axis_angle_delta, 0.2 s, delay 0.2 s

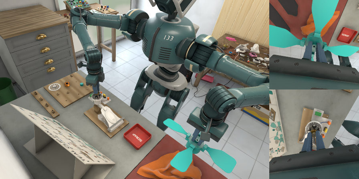R 425 -125 977, 0 1 -100, -87 -50 0, 12. L 386 415 1077, 0 -1 -100, 2 -100 1, 13. Base. Camera 821 459 1615, -58 -47 -67, -68 73 7

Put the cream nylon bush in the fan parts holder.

right position: 0.0 0.0 1.3; rotation: 0.66 -0.52 0.54 0.2; gripper: 0.0
left position: 0.0 0.0 0.0; gripper: 0.0
base: 0.0 0.0 0.0
